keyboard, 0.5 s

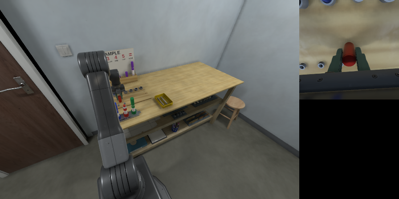R -260 603 722, 0 100 0, 90 0 44, 26. Base. Camera 1471, 0 65 76, 100 0 0

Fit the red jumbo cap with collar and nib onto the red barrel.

> d3 r28 s5 x25
